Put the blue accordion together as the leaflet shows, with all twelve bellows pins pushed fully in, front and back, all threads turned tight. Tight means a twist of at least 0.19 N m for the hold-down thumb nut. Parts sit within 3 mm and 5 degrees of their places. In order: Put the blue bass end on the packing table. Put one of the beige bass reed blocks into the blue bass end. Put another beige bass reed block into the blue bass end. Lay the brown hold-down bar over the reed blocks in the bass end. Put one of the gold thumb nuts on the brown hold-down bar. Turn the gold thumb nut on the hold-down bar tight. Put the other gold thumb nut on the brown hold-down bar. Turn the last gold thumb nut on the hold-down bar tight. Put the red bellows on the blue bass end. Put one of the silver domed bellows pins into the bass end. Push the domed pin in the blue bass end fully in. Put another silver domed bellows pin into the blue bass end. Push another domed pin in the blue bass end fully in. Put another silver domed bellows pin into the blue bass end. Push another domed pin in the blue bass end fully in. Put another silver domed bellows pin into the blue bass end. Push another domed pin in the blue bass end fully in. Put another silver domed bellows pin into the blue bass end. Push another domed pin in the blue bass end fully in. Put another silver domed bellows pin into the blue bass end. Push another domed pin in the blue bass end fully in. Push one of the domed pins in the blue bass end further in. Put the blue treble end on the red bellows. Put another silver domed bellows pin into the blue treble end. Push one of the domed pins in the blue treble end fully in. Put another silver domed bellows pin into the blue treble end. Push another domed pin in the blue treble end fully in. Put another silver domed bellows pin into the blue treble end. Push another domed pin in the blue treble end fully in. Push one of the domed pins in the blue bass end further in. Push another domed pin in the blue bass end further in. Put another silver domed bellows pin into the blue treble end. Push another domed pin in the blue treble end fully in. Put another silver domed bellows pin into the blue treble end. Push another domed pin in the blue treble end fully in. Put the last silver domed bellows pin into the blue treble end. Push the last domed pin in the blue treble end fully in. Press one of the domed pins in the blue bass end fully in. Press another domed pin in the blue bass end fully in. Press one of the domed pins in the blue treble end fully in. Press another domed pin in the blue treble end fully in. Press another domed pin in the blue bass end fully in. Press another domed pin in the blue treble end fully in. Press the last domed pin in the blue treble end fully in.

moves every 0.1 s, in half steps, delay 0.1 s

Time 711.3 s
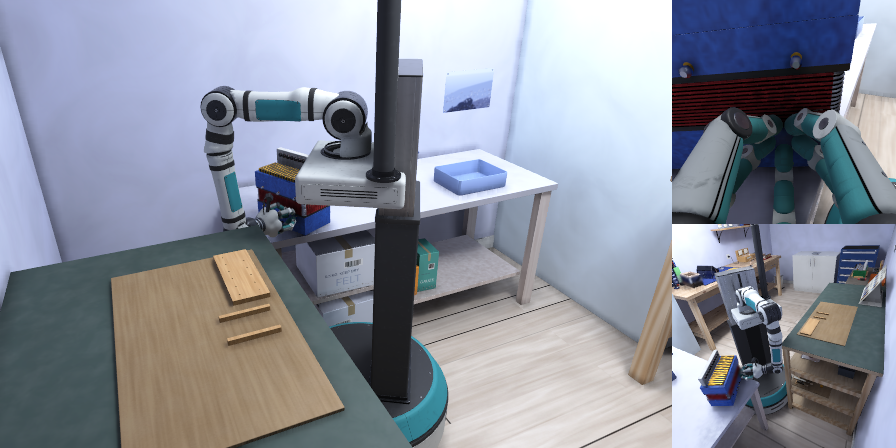C526 R454691662560514579533586460015t500484647i515495647m509512646r491513646l485495647e416580613

hold
hold
R496498495m501502501
R487498494m501503502
R463498511498500503500m500501501
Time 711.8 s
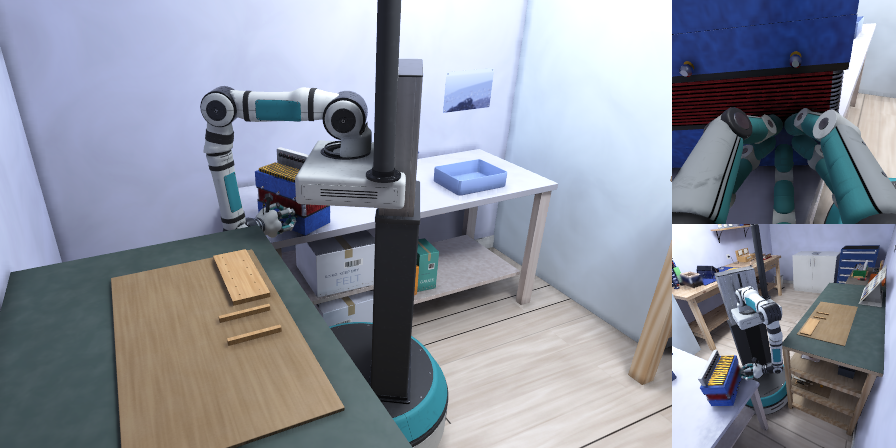C526 R453690661560514579533586460016t500484647i515495647m510513647r491513646l485495647e416580612

R441498534494500505500m499500500
R432498550491500506500m499499499
R437498554491500506500m500499499
R456498545494500505500
R478498531
